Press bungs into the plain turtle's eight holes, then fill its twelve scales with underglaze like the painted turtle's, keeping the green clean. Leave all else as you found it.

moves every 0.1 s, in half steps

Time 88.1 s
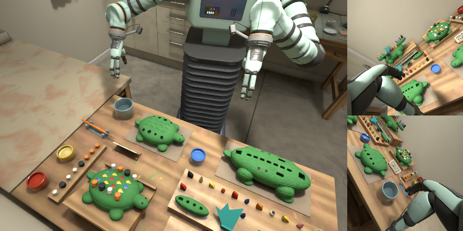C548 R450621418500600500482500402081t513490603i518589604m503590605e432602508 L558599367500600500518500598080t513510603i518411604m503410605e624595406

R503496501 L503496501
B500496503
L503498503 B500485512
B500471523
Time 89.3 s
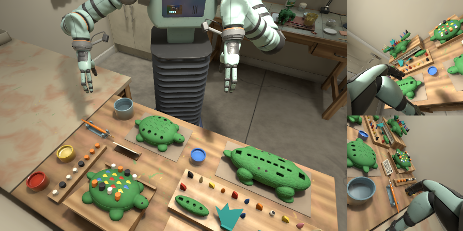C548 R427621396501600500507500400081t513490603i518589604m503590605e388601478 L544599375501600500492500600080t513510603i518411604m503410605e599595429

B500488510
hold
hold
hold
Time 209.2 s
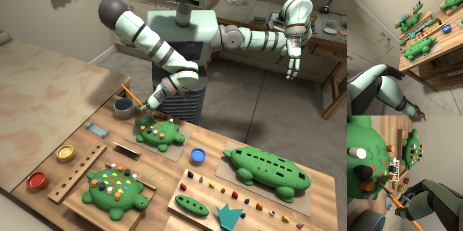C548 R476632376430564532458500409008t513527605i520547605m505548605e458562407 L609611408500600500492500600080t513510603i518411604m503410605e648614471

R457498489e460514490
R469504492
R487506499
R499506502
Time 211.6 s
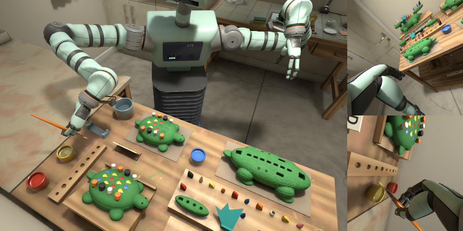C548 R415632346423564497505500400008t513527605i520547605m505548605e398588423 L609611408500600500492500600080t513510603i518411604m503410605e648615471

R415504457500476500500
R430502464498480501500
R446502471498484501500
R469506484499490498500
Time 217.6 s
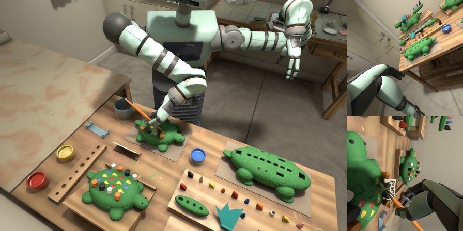C548 R484633362427565522471500404008t513527605i520547605m505548605e460571402 L609611408500600500492500600080t513510603i518411604m503410605e648614471

R487484528
R482492540
R485500529
R495506512500502500500
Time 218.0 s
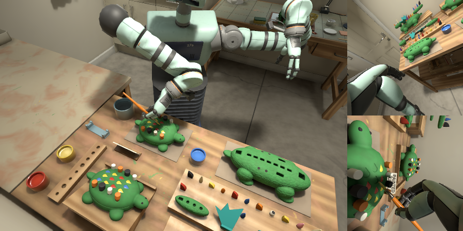C548 R481632368427565522471500404008t513527605i520547605m505548605e458567404 L609611409500600500492500600080t513510603i518411604m503410605e648614471

R499508502
R498506501
hold
R499496502
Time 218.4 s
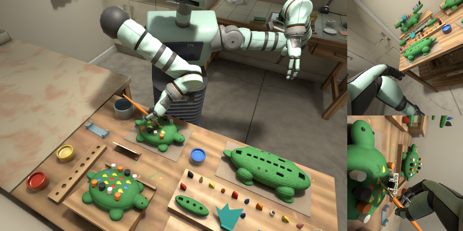C548 R481634368427565523471500404008t513527605i520547605m505548605e459568404 L609611408500600500492500600080t513510603i518411604m503410605e648615471

R501488504e501504498
R507482504e506502498
R524488510e525500501
R537500515e542504501
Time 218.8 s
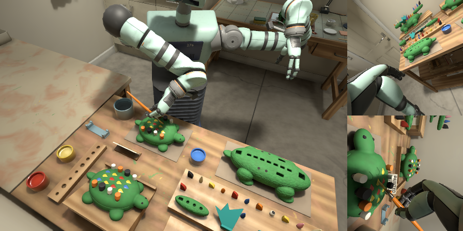C548 R485632369427565523471500404008t513527605i520547605m505548605e461567404 L609611408500600500492500600080t513510603i518411604m503410605e648614471

R526506511e528510496
R507506504
R496506501500500500500
R496506501
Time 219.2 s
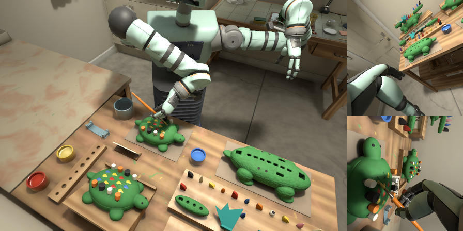C548 R488634370427564523471500404008t513527605i520547605m505548605e464568404 L609611408500600500492500600080t513510603i518411604m503410605e648614471

hold
R499496502
R499488502
R497480503
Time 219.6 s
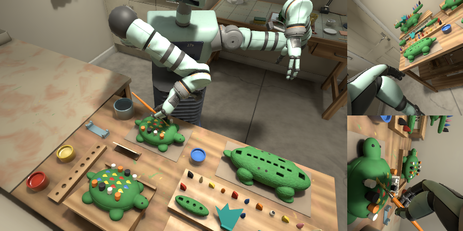C548 R488633370427564523471500404008t513527605i520547605m505548605e465568404 L609611408500600500492500600080t513510603i518411604m503410605e648614471

R497476503
R495476504
R486480510502504499500
R472486518504508499500
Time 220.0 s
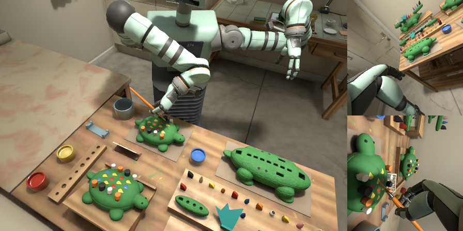C548 R486629371428564525469501405008t513527605i520547605m505548605e463564406 L609611408500600500492500600080t513510603i518411604m503410605e648614471

R452490528506512498500
R436494539508516498500
R424496546509520495500e441488510
R415496551511522495500
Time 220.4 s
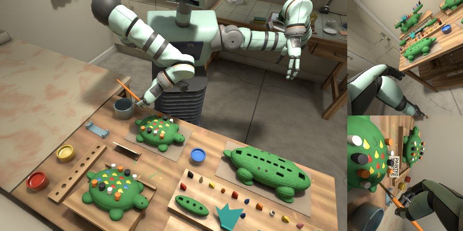C548 R471628380433564537457508410008t513527605i520547605m505548605e453560410 L609611408500600500492500600080t513510603i518411604m503410605e648614471

R413496551513522496500
R413496551512524497500
R416496550512524497500e428496526
R420496549512522497500e428502526
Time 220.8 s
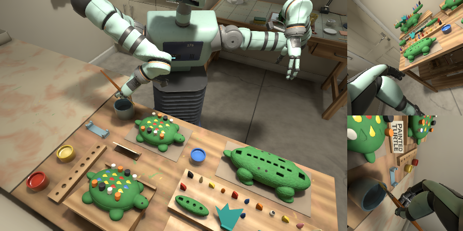C548 R453628392443562554443517420008t513527605i520547605m505548605e436557416 L609611408500600500492500600080t513510603i518411604m503410605e648615471

R432498540510518497500
R448498531508514498500
R470502519
R486506508502504501500
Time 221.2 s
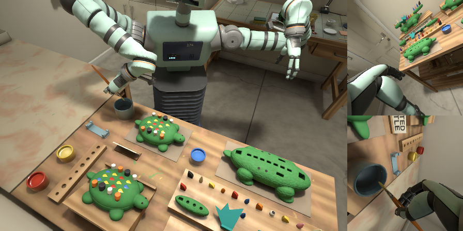C548 R444629398449561561437521426008t513527605i520547605m505548605e426557421 L609611409500600500492500600080t513510603i518411604m503410605e648615471

R495504504
R499500502500500500500
hold
hold
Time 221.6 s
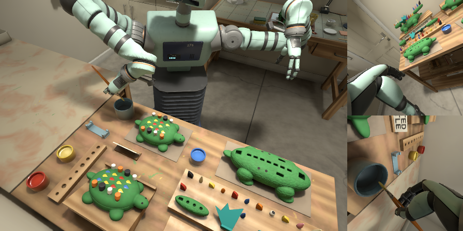C548 R444629398449560561436521426008t513527605i520547605m505548605e426558420 L609611408500600500492500600080t513510603i518411604m503410605e648615471

R498508501
R498520501
R498534501
R498544501
